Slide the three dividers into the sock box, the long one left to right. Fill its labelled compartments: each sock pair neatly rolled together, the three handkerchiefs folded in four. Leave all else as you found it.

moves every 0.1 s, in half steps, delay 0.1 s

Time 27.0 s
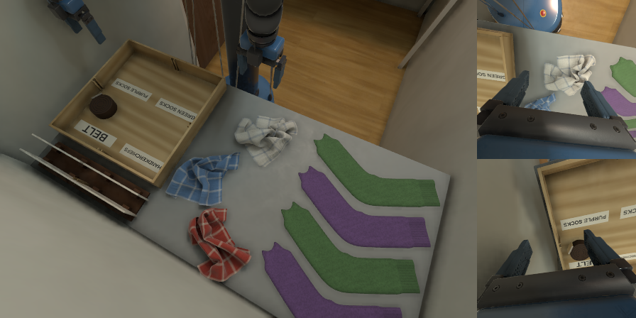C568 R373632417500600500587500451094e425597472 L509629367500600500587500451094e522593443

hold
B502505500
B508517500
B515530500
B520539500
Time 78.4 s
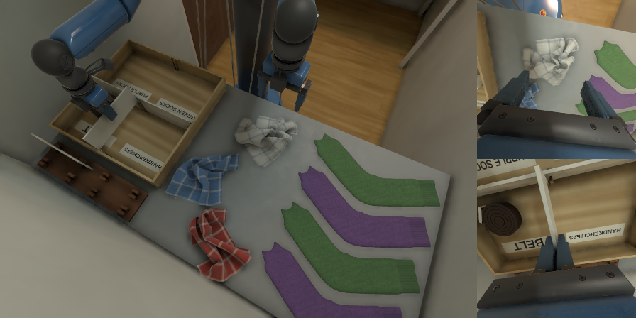C568 R394649351500600501588500453009e425593424 L521629348500600500587500451094e534594424

R502512501
R501514503
R499512502
R499510502
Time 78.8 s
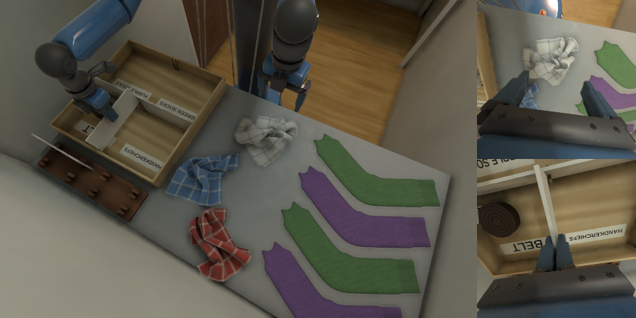C568 R394652351500600500588500453009e425593425 L521630348500600500587500451094e534594424

R502508501
R502506501
hold
hold
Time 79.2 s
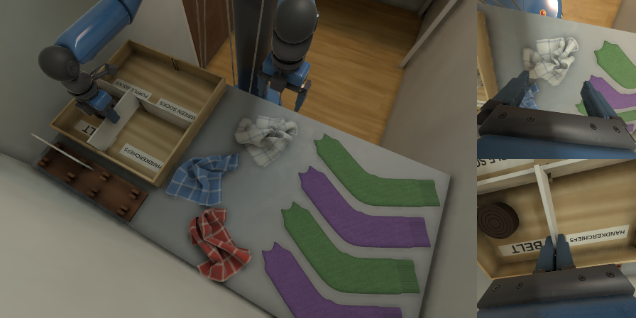C568 R394654351500600500588500453009e425593425 L521629348500600500587500451094e534594424

hold
R499502502
R499508502
R502510501
R502510501
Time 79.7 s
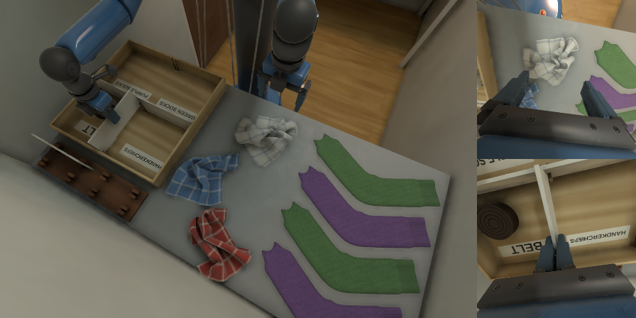C568 R394655351500600500588500453009e425593425 L521629348500600500587500451094e534594424

R500510500
R499510502
R499510502
R502510501
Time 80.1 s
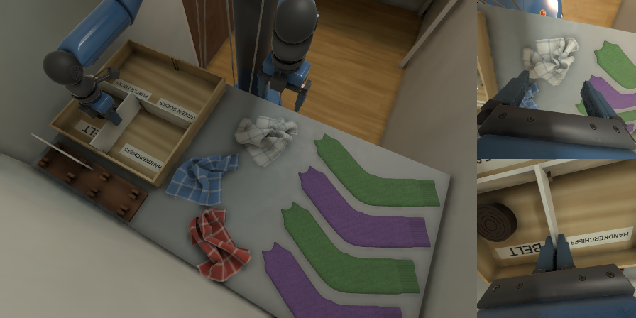C568 R394657351500600500588500453009e425593425 L521629348500600500587500451094e534594424

R502510501
R500512500
R499512502
R499510502
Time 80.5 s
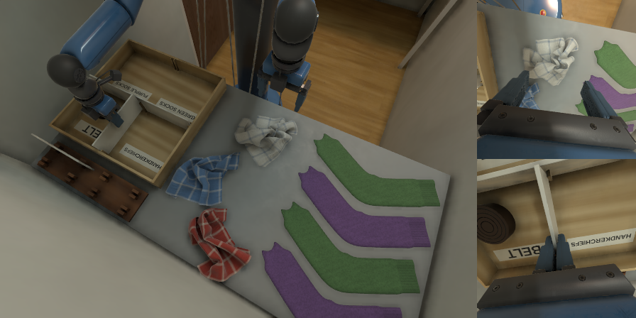C568 R394660351500600500588500453009e425593424 L521629348500600500587500451094e534594424

R502508501
R502508501
R500508500
R499506502
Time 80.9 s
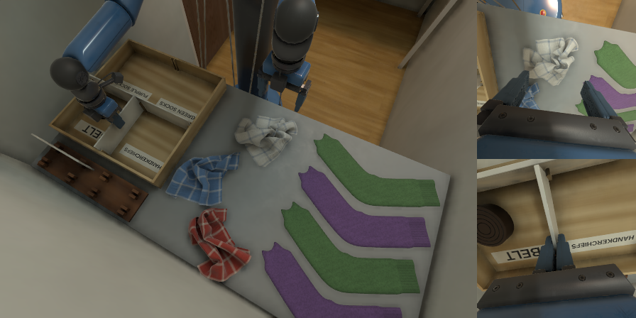C568 R394662351500600500588500453009e425593424 L521629348500600500587500451094e534594424

R499506502
R502508501
R500508500
R500508500
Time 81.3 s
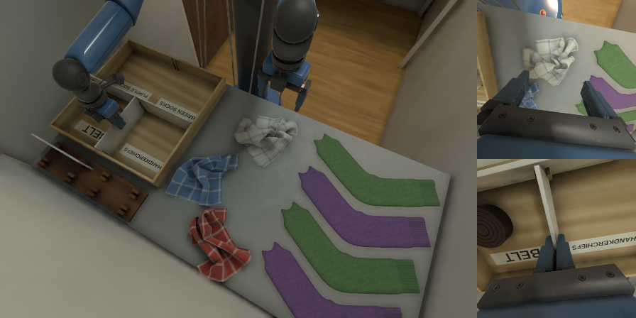C568 R395663351499600500588500453009e425593424 L522629348500600500587500451094e534594424

R500510500
R498500499
hold
hold
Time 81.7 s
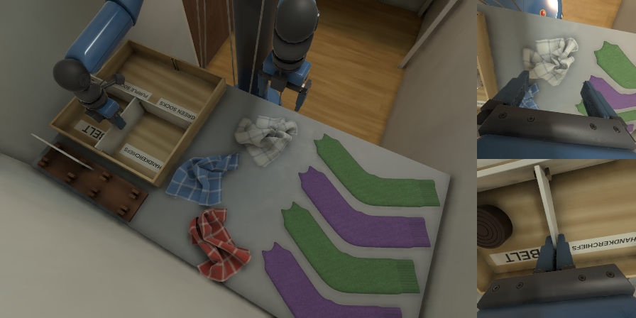C568 R394663351500600500588500453009e425593424 L522630348500600500587500451094e534594424

hold
hold
R500500500
R500500500500500500517
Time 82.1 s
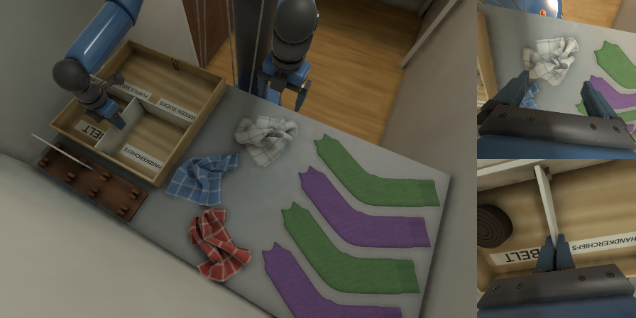C568 R394663351500600500588500453009e425593424 L521629348500600500587500451094e534594424

hold
hold
hold
hold
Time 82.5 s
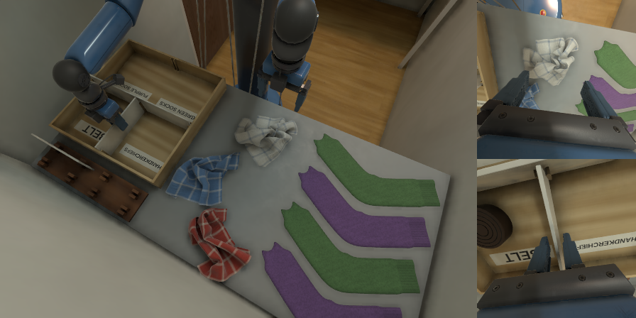C568 R394663351500600500588500453026e425593424 L521629348500600500587500451094e534594424

hold
hold
hold
R500480500
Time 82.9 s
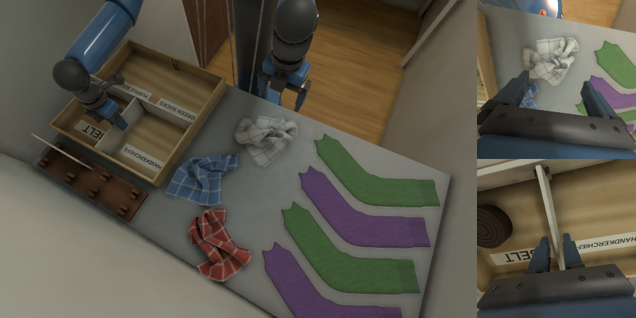C568 R394663351500600500588500453026e425593424 L521629348500600500587500451094e534594424

R500462500
R502458501
R502460501
R500464500
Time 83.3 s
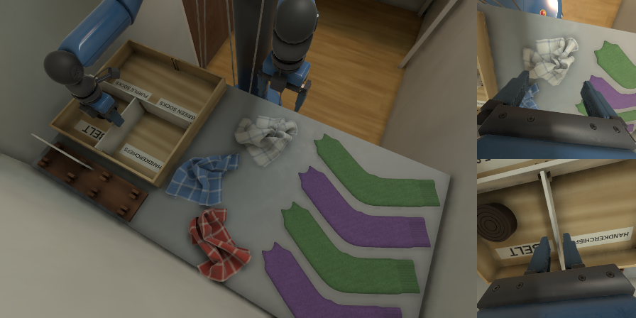C568 R394655351499600500588500453026e425593425 L521629348500600500587500451094e534594424

R500470500500498500500
R498478499500488500500
R497482498503476499500
R495484497503468499500
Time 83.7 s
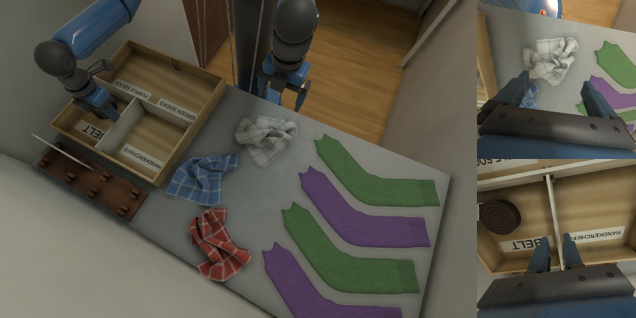C568 R394649351500600500592501462026e425593425 L521629348500600500587500451094e534594424

R492484498500468500500
R489486496500470500500
R488486493500470500500
R483486493500468500500
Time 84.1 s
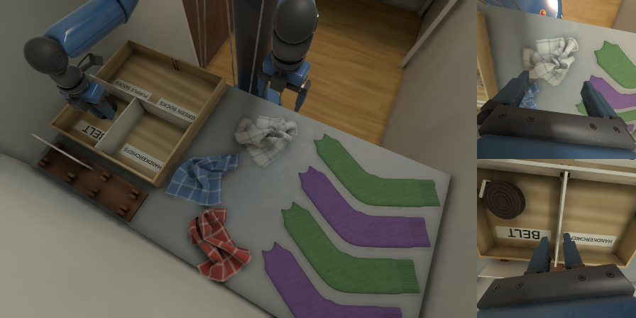C568 R392646350500600501599500485026e424592423 L521629348500600500587500451094e534594424

R482486492500468500500
R480486491500468500500
R477488487500470500500
R476488486500470500500
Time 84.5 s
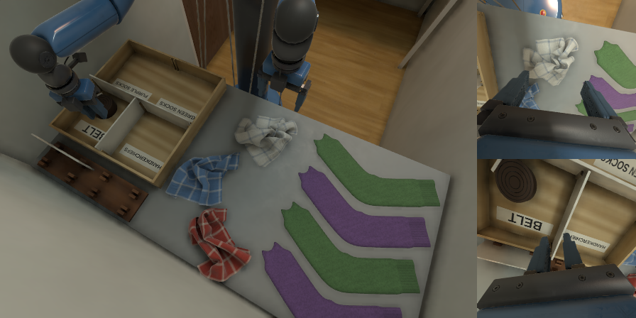C568 R387643348500600500600500509026e421591420 L521629348500600500587500451094e534594424

R473488487500468500500
R470490485500468500500
R468490484500470500500
R466490483500470500500
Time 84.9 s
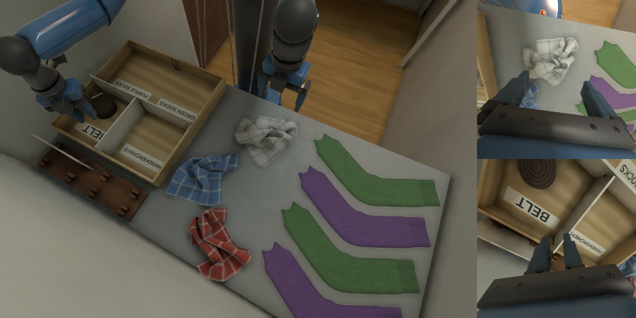C568 R381641344500600500594500533026e418588415 L521629348500600500587500451094e534594424

R463490483500470500500
R463492481500468500500
R461492480500468500500
R458492480499470502500
